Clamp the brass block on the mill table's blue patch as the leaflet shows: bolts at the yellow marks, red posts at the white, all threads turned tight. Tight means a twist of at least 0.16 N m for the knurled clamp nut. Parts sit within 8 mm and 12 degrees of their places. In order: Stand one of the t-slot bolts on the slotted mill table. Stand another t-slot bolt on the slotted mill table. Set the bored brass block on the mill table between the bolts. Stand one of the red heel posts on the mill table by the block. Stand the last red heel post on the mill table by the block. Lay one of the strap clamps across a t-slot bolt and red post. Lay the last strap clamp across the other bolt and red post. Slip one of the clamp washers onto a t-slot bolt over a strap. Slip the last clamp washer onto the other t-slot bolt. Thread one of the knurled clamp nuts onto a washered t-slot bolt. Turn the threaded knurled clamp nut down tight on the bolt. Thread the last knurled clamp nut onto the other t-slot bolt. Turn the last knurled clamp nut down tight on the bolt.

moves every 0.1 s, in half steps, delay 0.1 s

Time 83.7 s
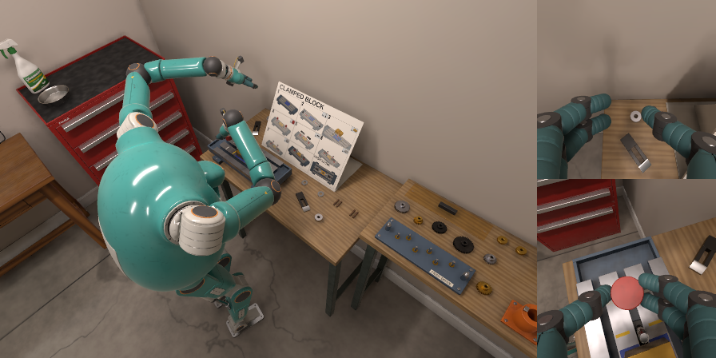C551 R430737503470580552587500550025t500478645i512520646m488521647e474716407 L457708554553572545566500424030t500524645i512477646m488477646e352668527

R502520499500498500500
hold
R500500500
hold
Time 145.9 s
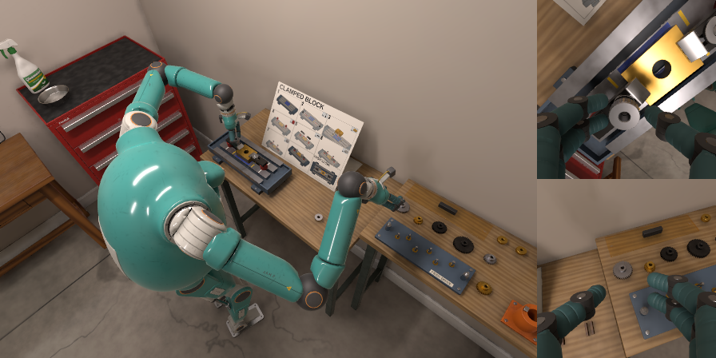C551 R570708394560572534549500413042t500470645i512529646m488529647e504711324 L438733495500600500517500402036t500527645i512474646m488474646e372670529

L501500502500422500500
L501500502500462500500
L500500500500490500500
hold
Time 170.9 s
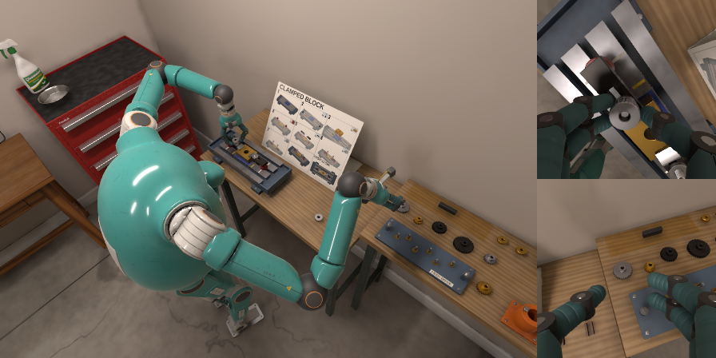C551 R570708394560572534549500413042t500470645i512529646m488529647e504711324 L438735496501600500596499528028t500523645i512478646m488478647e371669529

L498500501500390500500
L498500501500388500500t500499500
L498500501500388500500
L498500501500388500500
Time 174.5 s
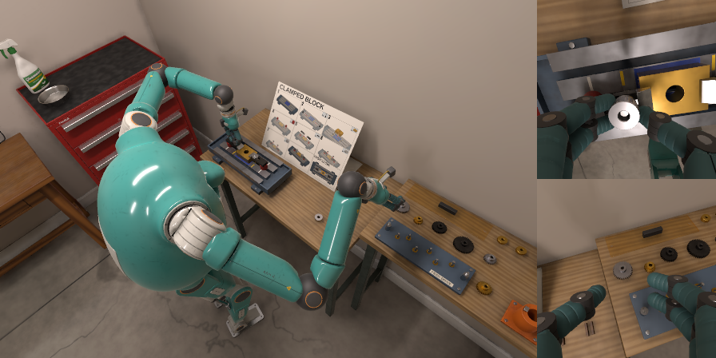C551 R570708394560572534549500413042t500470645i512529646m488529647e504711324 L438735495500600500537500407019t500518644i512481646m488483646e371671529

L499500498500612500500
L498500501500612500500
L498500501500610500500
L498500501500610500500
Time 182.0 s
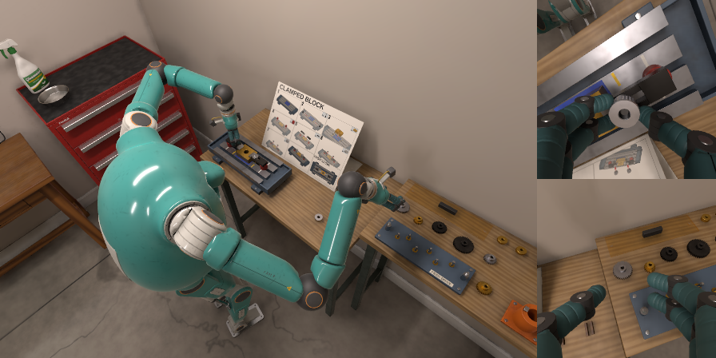C551 R570708394560572534549500413042t500470645i512529646m488529647e504711324 L438735496500600499481501598023t500521645i512479647m488483646e371669529

Lt500503500i500497500m500496500
Lt500506500i500494500m500492500
Lt500507500m500492500
Lt500504500i500497500
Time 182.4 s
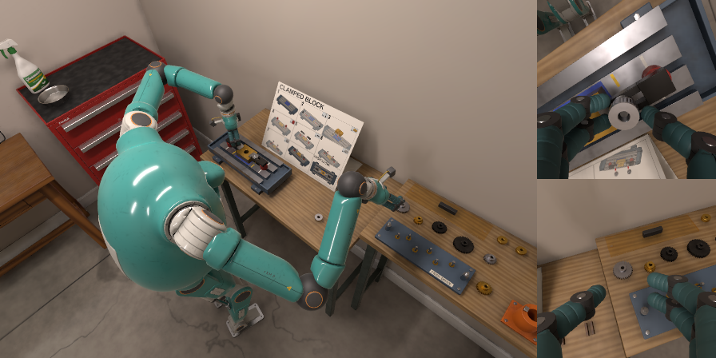C551 R570708394560572534549500413042t500470645i512529646m488529647e504711324 L438735496500600499482501598035t500526645i512474647m488475646e371669529

Lt500502500m500498500
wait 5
L500482500
L502462496500498500500t500501500i500499500m500499500
L516446484500490500500
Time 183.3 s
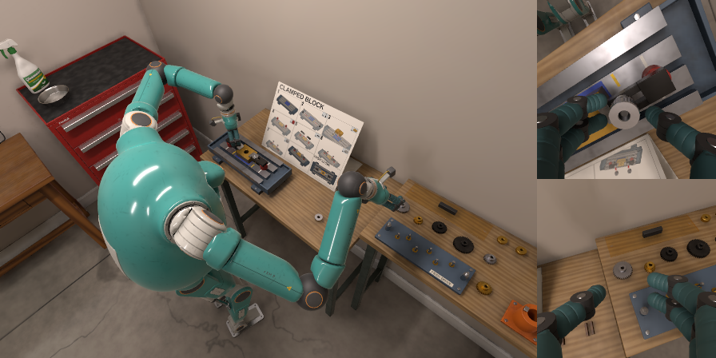C551 R570708394560572534549500413042t500470645i512529646m488529647e505711324 L438732496500600500482500598038t500528645i512473647m488473646e371667529

L530444466500478500500
L551460444500470500500
L567480428500468500500e604506488
L575498422500468500500e614510478
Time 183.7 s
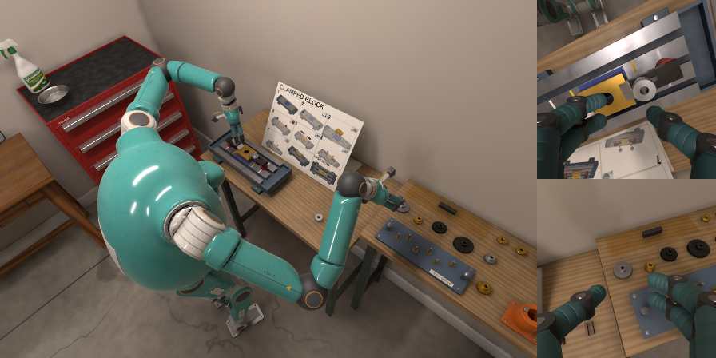C551 R570708394560572534549500413042t500470645i512529646m488529647e504711324 L446723487501600500466501594040t500529645i512472647m488472646e386667528

L575506422500466500500
L573510419500464500500
L573514419500464500500
L574516421502464499500
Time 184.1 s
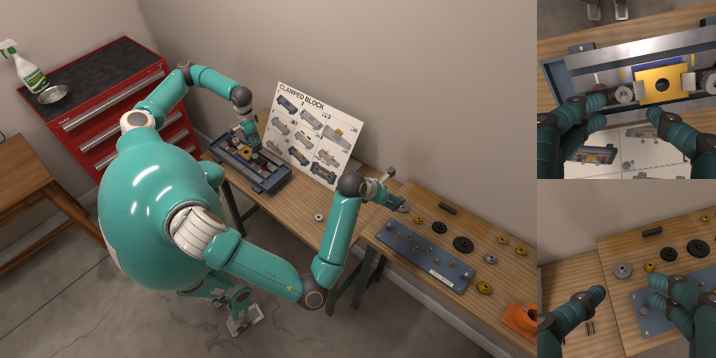C551 R570708394560572534549500413042t500470645i512529646m488529647e505711324 L462724470500600500443500582040t500529645i512472647m488472646e410670520

L574518421500464497500
L572520422499464498500
L569522421499464498500
L571522423502464499500
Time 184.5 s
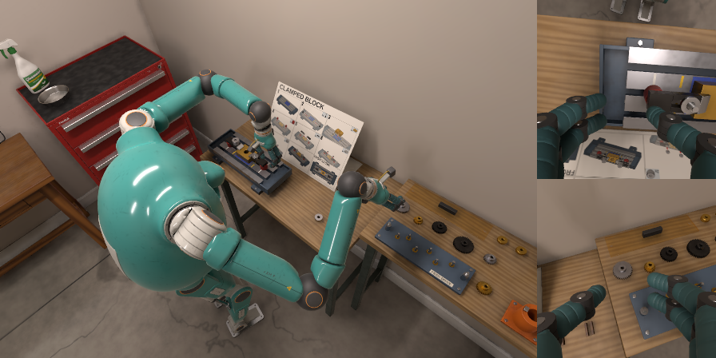C551 R570708394560572534549500413042t500470645i512529646m488529647e504711324 L477728453500600500423500564040t500529645i512472647m488472646e429674506

L571522423500464500500e567506421
L571520423499464498500
L572520422500464497500
L572522422500466497500
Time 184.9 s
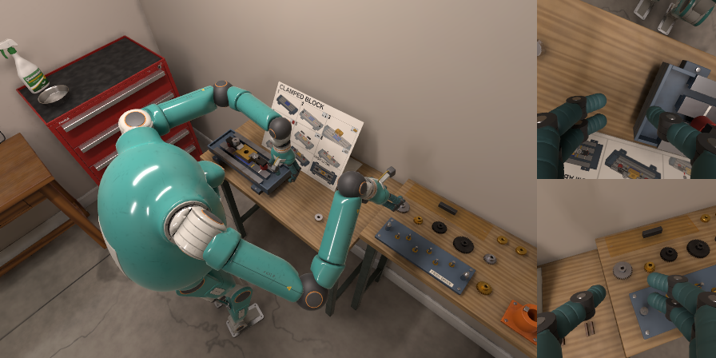C551 R570708394560572534549500413042t500470645i512529646m488529647e504711324 L493733437499600500409499541040t500529645i512472647m488472646e443676487

L572522422500466497500
L571524423500466497500
L569526424499468498500
L563536433499470498500
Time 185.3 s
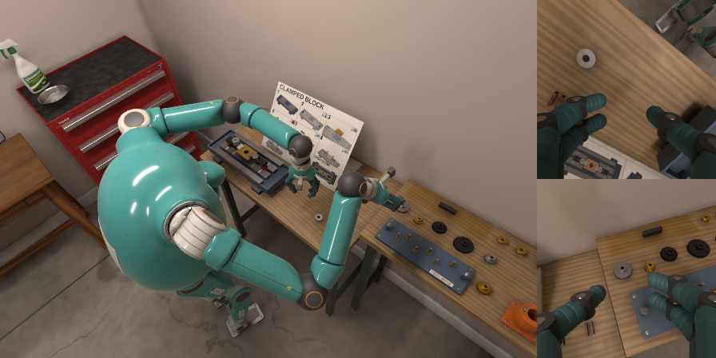C551 R570708394560572534549500413042t500470645i512529646m488529647e504711324 L508738420499600500401499516040t500529645i512472647m488472646e451678463

L551546447500474497500
L531544468500482497500
L514532488500490497500
L506518498
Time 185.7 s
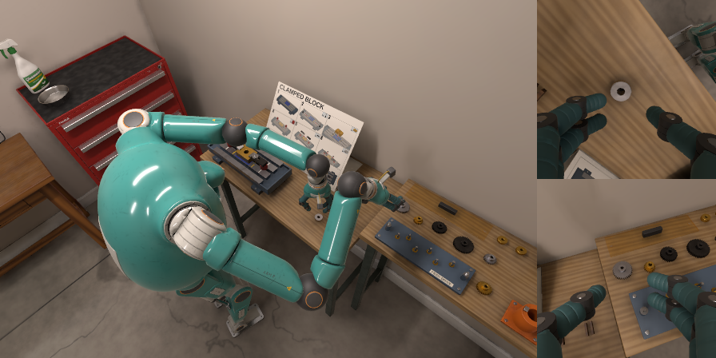C551 R570708393560572534549500413042t500470645i512529646m488529647e504711324 L517747410499600500400499499040t500529645i512472647m488472646e452681445

L503508500500498500500
hold
hold
hold
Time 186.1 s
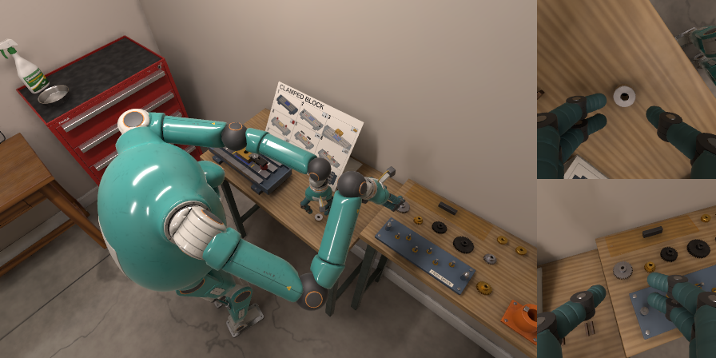C551 R570708394560572534549500413042t500470645i512529646m488529647e504711324 L518748410500600500400500498040t500529645i512472647m488472646e452682444

hold
L501516502
L500532500499502498500
L499544498
L500546500
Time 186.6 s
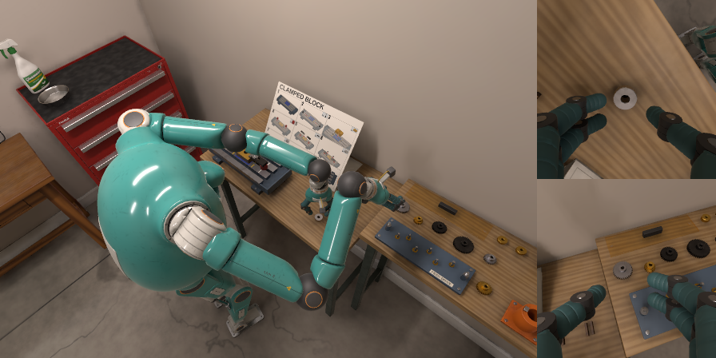C551 R570708394560572534549500413042t500470645i512529646m488529647e504711324 L518753410500600500400500499040t500529645i512472647m488472646e451685443

L500538500
L500524500
L500512500
hold
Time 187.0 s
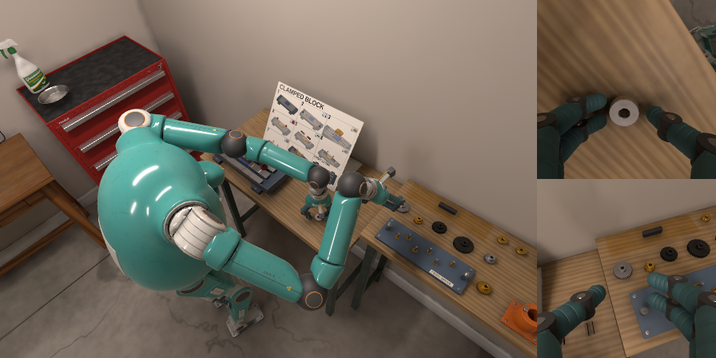C551 R570708394560572534549500413042t500470645i512529646m488529647e504711324 L518760410500600500400500499040t500529645i512472647m488472646e450687440

hold
Lt500496500i500505500m500504500
hold
Lt500496500i500505500m500504500
Lt500496500i500505500m500504500
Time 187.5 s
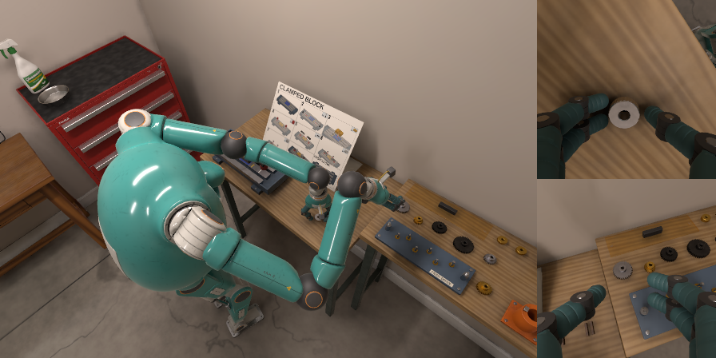C551 R570708394560572534549500413042t500470645i512529646m488529647e504711324 L518760410500600500400500499033t500525645i512476647m488475646e450688440

Lt500496500i500505500m500504500
Lt500496500i500505500m500504500
Lt500496500i500506499m500504500
Lt500501500i500501499m500504500
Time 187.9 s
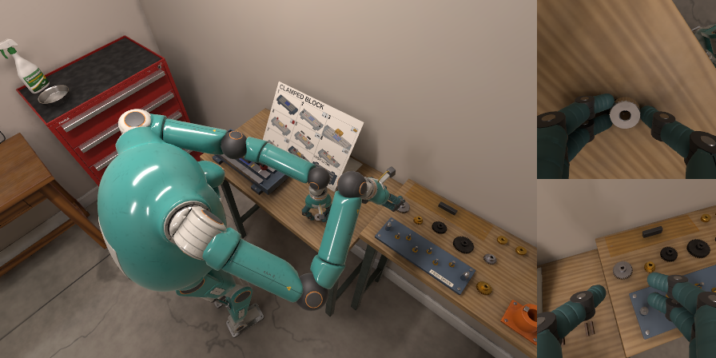C551 R570708394560572534549500413042t500470645i512529646m488529647e504711324 L518760410500600500400500499025t500522645i512480647m488480646e450688440

Lt500499500i500501500m500499500
Lt500493498i500505499m500503499
Lt500487495i500510497m500507497
Lt500486495i500512496m500510497
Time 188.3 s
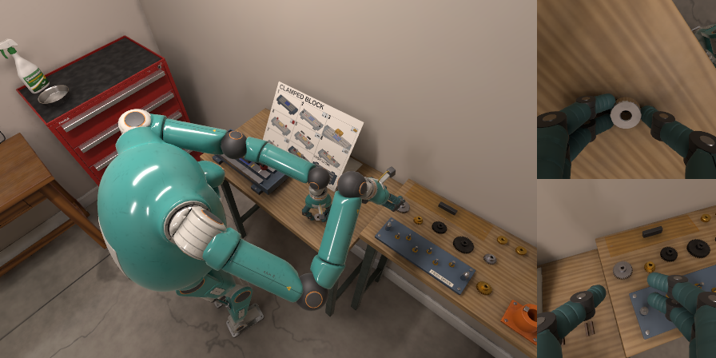C551 R570708394560572534549500413042t500470645i512529646m488529647e504711324 L518760410500600500400500499023t500521645i512481647m488480646e450688440

Lm500510497
Li500512496m500511497
Lt500487495
hold
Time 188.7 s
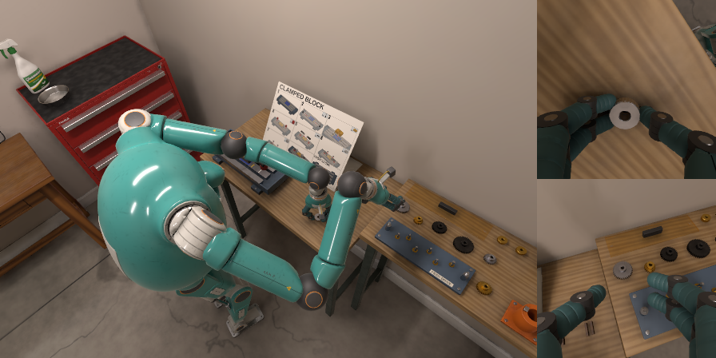C551 R570708394560572534549500413042t500470645i512529646m488529647e504711324 L518760410500600500400500499021t500520645i512482647m488481646e450688440

hold
hold
L498482501500496500500
L496464505500492500500
L485452520500486500500e508474570
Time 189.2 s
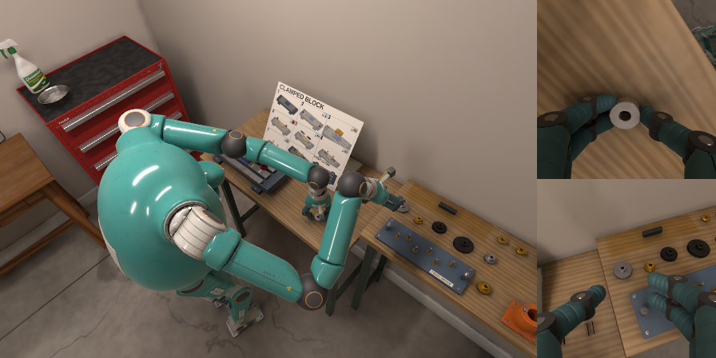C551 R570708394560572534549500413042t500470645i512529646m488529647e504711324 L517758410500600500400500497021t500520645i512482647m488481646e451686444

L470448534500478500500
L457446550500472500500t500485495i500513496m500512496
L442450563500466500500
L434456573500464500500
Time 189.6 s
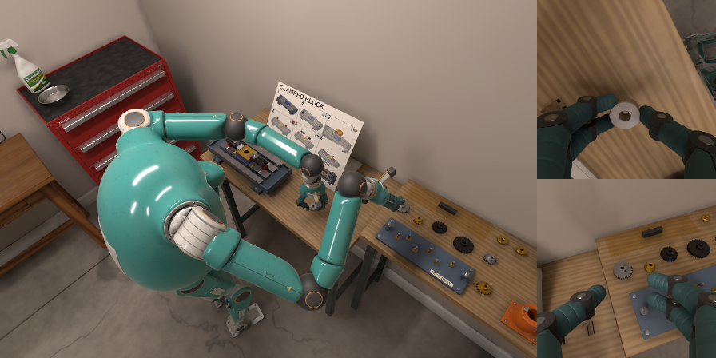C551 R570708394560572534549500413042t500470645i512529646m488529647e504711324 L510746418501600500402501480021t500520645i512482647m488481646e450682467

L429460577498464501500
L428460578500462503500e456486604
L428460578500462503500e451484596
L428460578500462503500e444484591
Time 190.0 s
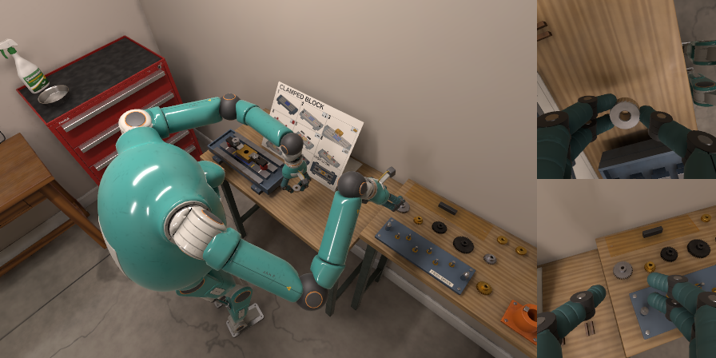C551 R570708394560572534549501413042t500470645i512529646m488529647e504711324 L495737435501600500411501454021t500520645i512482647m488481646e440679490

L429462577500464503500
L429462577500464500500
L428460575500466500500
L427460576500470503500
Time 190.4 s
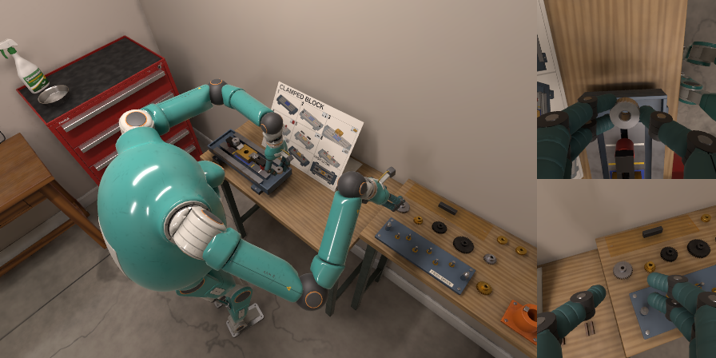C551 R570708394560572534549501413042t500470645i512529646m488529647e504711324 L480729451502600500427501432021t500520645i512482647m488481646e426676508

L428462578500472503500
L431470576501474502500
L435486571501476502500
L447504557498478501500
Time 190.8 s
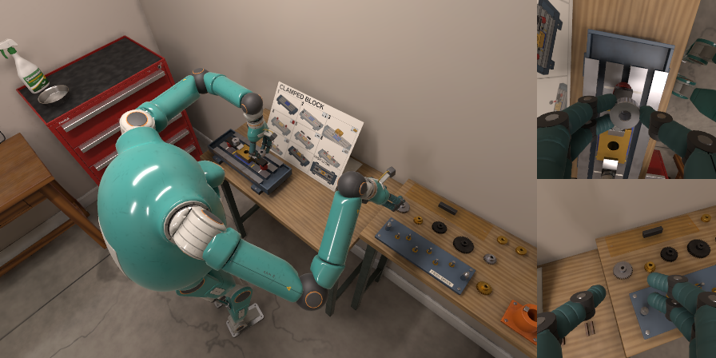C551 R570708394560572534549501413042t500470645i512529646m488529647e504711324 L464722468501600501442501419021t500520645i512482647m488481646e408673520

L472520532498486501500
L489524513501478502500e485504506
L498514501501454502500
L502502499500432500500
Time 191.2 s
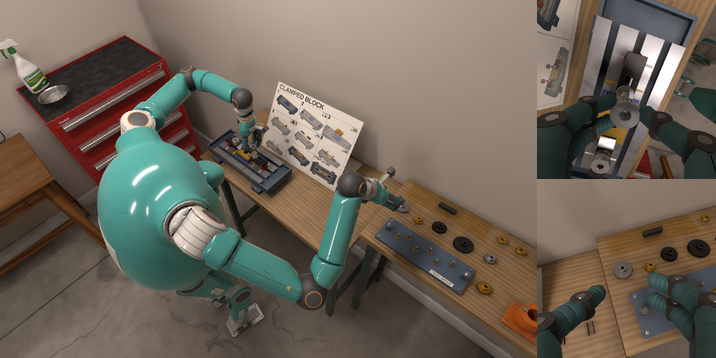C551 R570708394560572534549500413042t500470645i512529646m488529647e504711324 L458726474500600500458501409021t500520645i512482647m488481646e403674523

L502500499500424500500
L503500500502424499500
L503500500502422499500
L500500500500436500500
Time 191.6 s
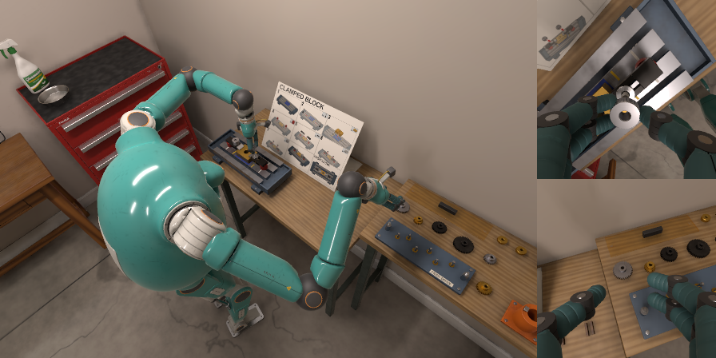C551 R570708394560572534549500413042t500470645i512529646m488529647e504711324 L459726474500600501511501401021t500520645i512482647m488481646e403674523

L500500500500466500500
hold
hold
hold
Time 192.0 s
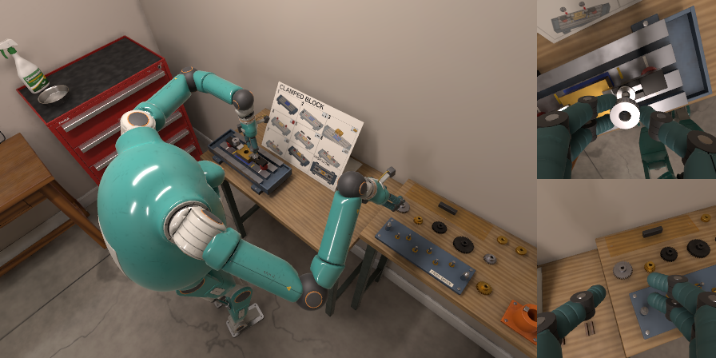C551 R570708394560572534549500413042t500470645i512529646m488529647e504711324 L459726474500600501533501406021t500520645i512482647m488481646e403675523

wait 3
L500510500499500498500
L501522502
L500526503497500500500
L501520502
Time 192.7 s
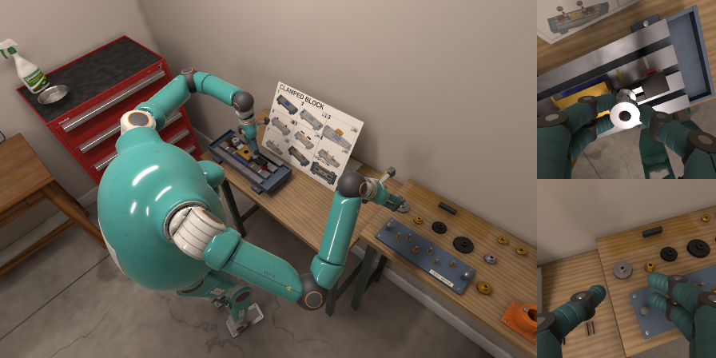C551 R570708394560572534549500413042t500470645i512529646m488529647e504711324 L459729474501600500533499406021t500520645i512482647m488481646e402677523

L501516502
L500514500
L500512500
L500508500
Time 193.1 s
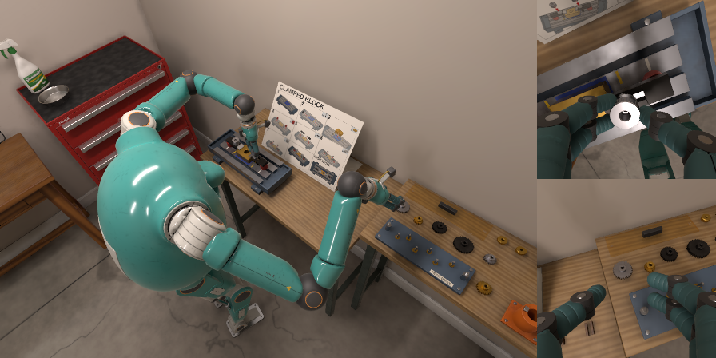C551 R570708394560572534549500413042t500470645i512529646m488529647e504711324 L459733474501600499533499406021t500520645i512482647m488481646e402679523

L500504500
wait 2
L500502500
L500504500500508500500
L500504500500544500500
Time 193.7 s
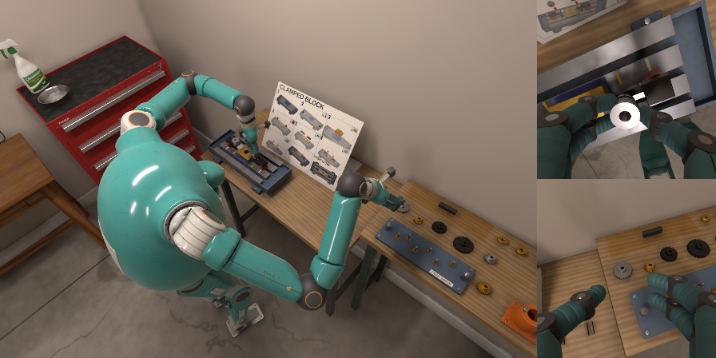C551 R570708394560572534549500413042t500470645i512529646m488529647e504711324 L459733474501600499532499405021t500520645i512482647m488481646e402679523

L498502501500584500500e500490503
L498502501500606500500
L498502501500610500500
L498502501500612500500
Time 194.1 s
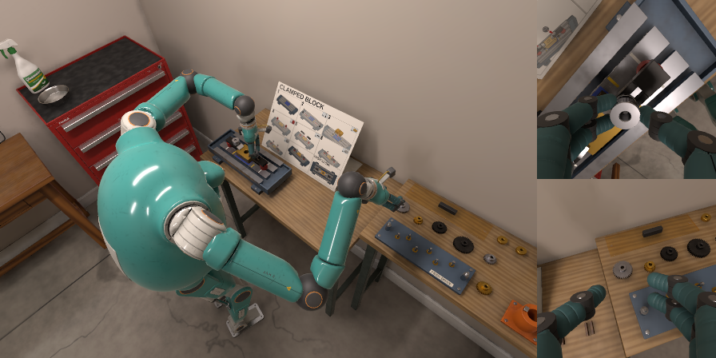C551 R570708394560572534549500413042t500470645i512529646m488529647e504711324 L459733474501600499473499404021t500520645i512482647m488482646e402677523

L498502501500610500500
L498502501500610500500
L497504502500610500500
L497502502500610500500e498490501
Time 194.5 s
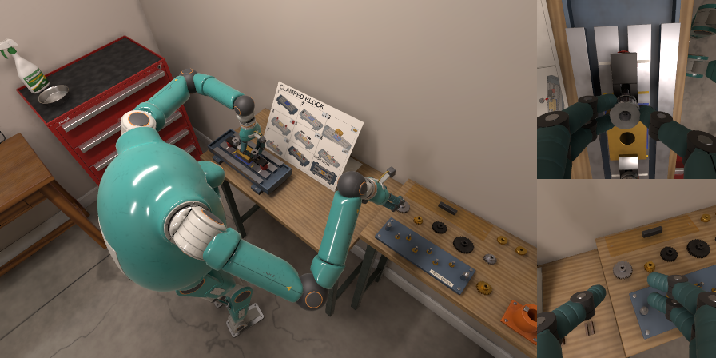C551 R570708394560572534549500413042t500470645i512529646m488529647e504711324 L459733474501600499412500453021t500520645i512482647m488482646e401677523

L500502503500610500500
L500502503500610500500
L500502503500610500500
L500502503500610500500
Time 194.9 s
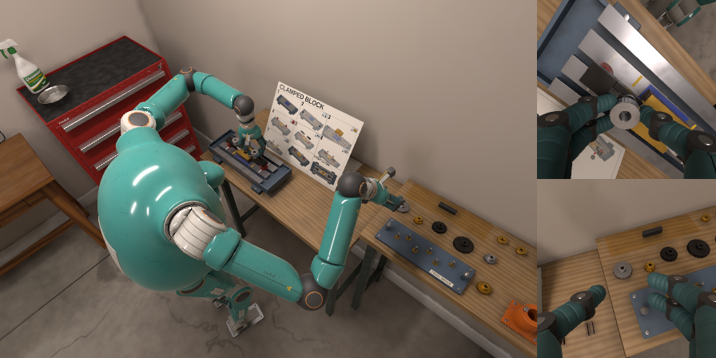C551 R570708394560572534549500413042t500470645i512529646m488529647e504711324 L459733475501600499405501531021t500520645i512482647m488482646e401675524

L502502503500610500500
L502502503502608499500e502490499
L501502502502610499500
L501502502500610500500
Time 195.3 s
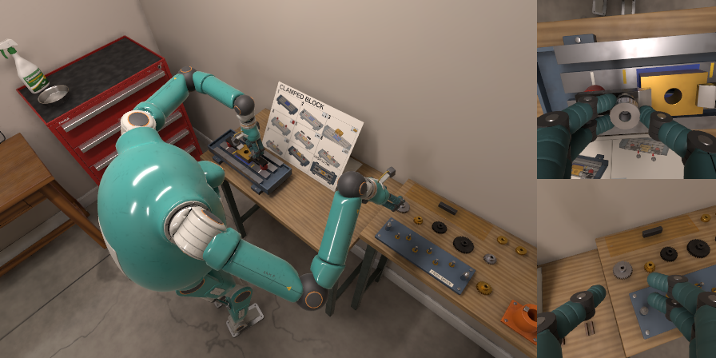C551 R570708394560572534549500413042t500470645i512529646m488529647e504711324 L459733475501600499456501590021t500520645i512482647m488482646e401674524

L503502500501610502500
L503502500502610499500
L503502500502610499500
L501502502500608500500
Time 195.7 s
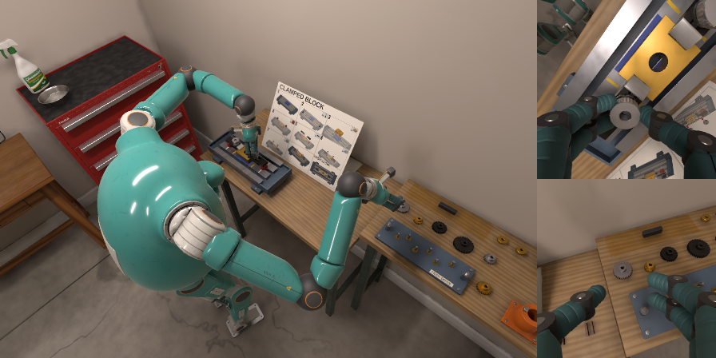C551 R570708394560572534549500413042t500470645i512529646m488529647e504711324 L459733475501600499535501594021t500520645i512482647m488482646e402673523

L502502499500608500500
L502502499502608499500e503490500
L502502499502610499500
L502502499500610500500
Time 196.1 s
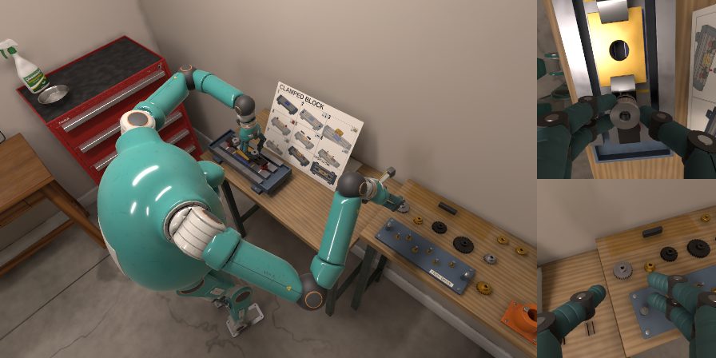C551 R570708394560572534549500413042t500470645i512529646m488529647e504711324 L459733475501600499592500540021t500520645i512482647m488482646e402672523

L502502499500608500500
L500502497500608500500
L500502497500602500500t500489496i500510496m500509497
L500502500500566500500t500496499i500503499m500503499
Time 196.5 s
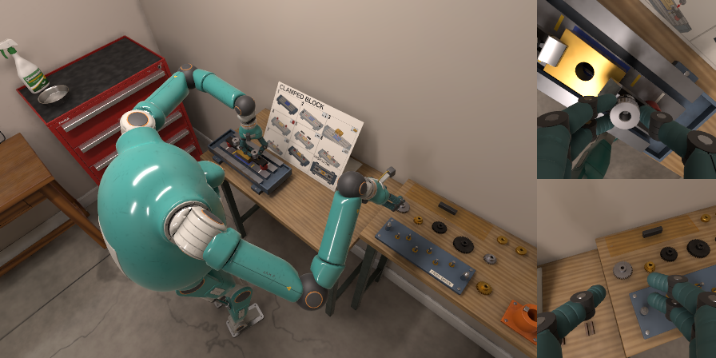C551 R570708394560572534549500413042t500470645i512529646m488529647e504711324 L459733475500600499593499463021t500520645i512482647m488482646e402672523

L500502500500518500500t500501500i500499500m500499500
L500502500500458500500t500502500i500498500m500498500
L500502500500412500500t500503500i500497500m500497500
L501500502500390500500t500503500i500497500m500497500e497498500
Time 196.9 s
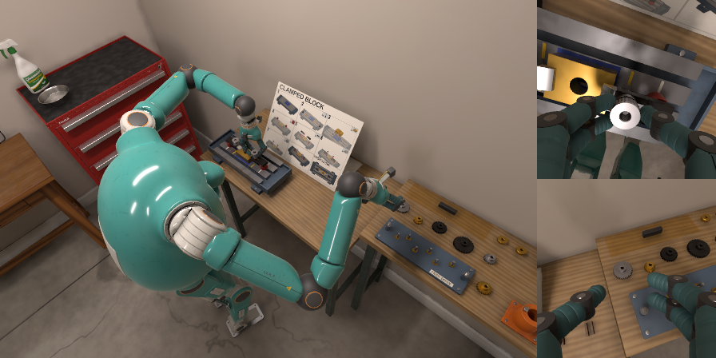C551 R570708394560572534549500413042t500470645i512529646m488529647e504711324 L459733475500600499594500465025t500522645i512480647m488479646e402672523

L501500502500388500500i500497500
L501498502500388500500i500497500
L498502501500388500500
L498500501500386500500
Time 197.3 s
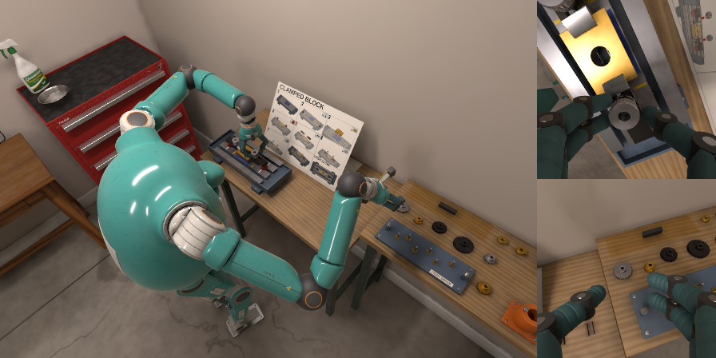C551 R570708394560572534549500413042t500470645i512529646m488529647e504711324 L459733475500600499589500545031t500525645i512477647m488477646e402673523

L498500501500388500500m500499500e498500501
L500500500500388500500
L500500500500388500500
L500500500500386500500
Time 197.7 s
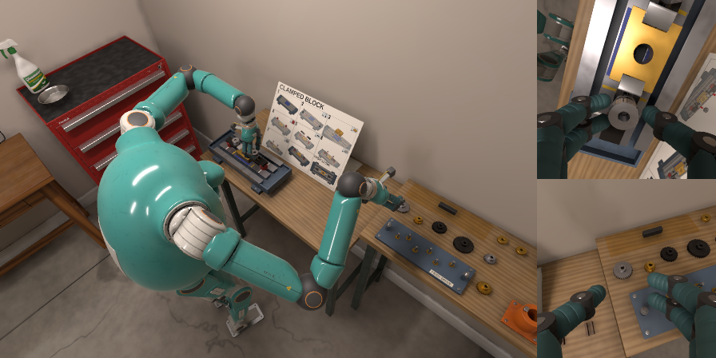C551 R570708394560572534549500413042t500470645i512529646m488529647e504711324 L459733475501600499527500596032t500525645i512476647m488476646e402673523

L497500500500388500500
L497500500500388500500e498500501
L497500500500386500500
L499500498500386500500
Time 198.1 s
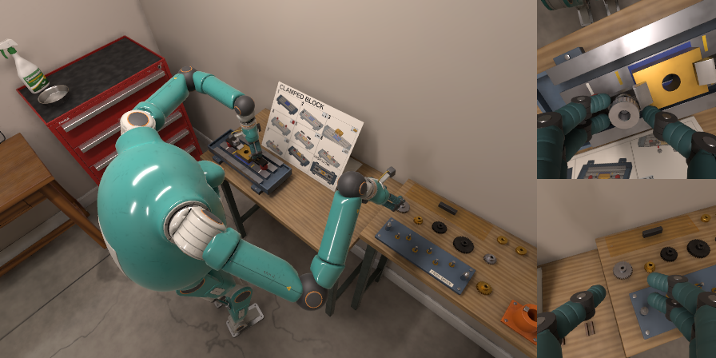C551 R570708394560572534549500413042t500470645i512529646m488529647e504711324 L459733475501600500447501585032t500525645i512476647m488476646e401674523

L499500498498388501500
L499500498498388501500
L500500500500388500500
L502500499500388500500e500500500
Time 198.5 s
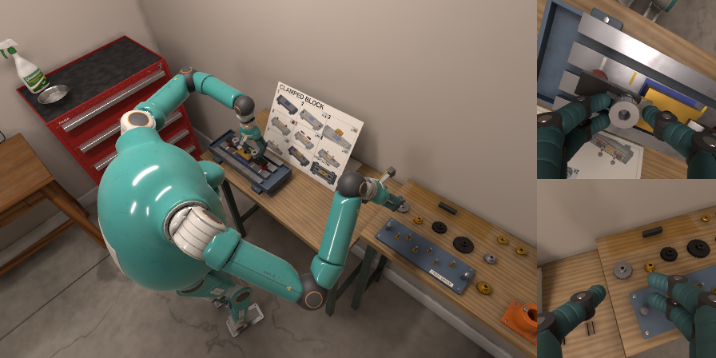C551 R570708394560572534549500413042t500470645i512529646m488529647e504711324 L458733475500600499402500518032t500525645i512476647m488476646e401676523

L500500497500388500500
L500500497500386500500
L502502499500388500500
L500500500500388500500
